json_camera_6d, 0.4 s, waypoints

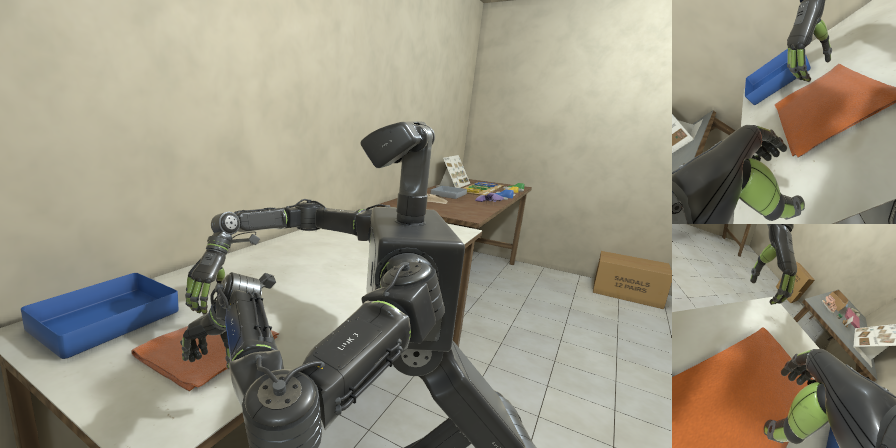R -341 215 1125, -5 96 27, -29 25 -93, 66, tips 15 6 124, 21 87 125, 4 88 125, -13 88 121, -28 89 109. L -259 286 884, 0 94 35, 86 18 -47, 66, tips 15 -6 124, 21 -87 125, 4 -88 125, -13 -88 122, -28 -89 109. Base. Camera 1438, 5 -96 -27
{"right": {"position": [-0.341, 0.215, 1.125], "rotation": [0.957, 0.126, -0.261, -0.285, 0.246, -0.927], "gripper": 0.066, "thumb": [0.015, 0.006, 0.124], "index": [0.021, 0.087, 0.125], "middle": [0.004, 0.088, 0.125], "ring": [-0.013, 0.088, 0.121], "little": [-0.028, 0.089, 0.109]}, "left": {"position": [-0.259, 0.286, 0.884], "rotation": [0.506, -0.301, 0.808, 0.863, 0.178, -0.474], "gripper": 0.066, "thumb": [0.015, -0.006, 0.124], "index": [0.021, -0.087, 0.125], "middle": [0.004, -0.088, 0.125], "ring": [-0.013, -0.088, 0.122], "little": [-0.028, -0.089, 0.109]}, "base": [0.000, 0.000, 0.000]}

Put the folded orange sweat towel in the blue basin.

{"right": {"position": [-0.383, 0.214, 1.140], "rotation": [0.928, 0.149, -0.342, -0.369, 0.230, -0.901], "gripper": 0.068, "thumb": [0.015, 0.005, 0.124], "index": [0.021, 0.088, 0.125], "middle": [0.004, 0.089, 0.125], "ring": [-0.013, 0.088, 0.121], "little": [-0.028, 0.091, 0.108]}, "left": {"position": [-0.261, 0.274, 0.945], "rotation": [0.050, -0.405, 0.913, 0.997, 0.071, -0.023], "gripper": 0.068, "thumb": [0.015, -0.005, 0.124], "index": [0.021, -0.089, 0.125], "middle": [0.004, -0.088, 0.125], "ring": [-0.013, -0.088, 0.122], "little": [-0.028, -0.090, 0.109]}, "base": [0.000, 0.000, 0.000]}
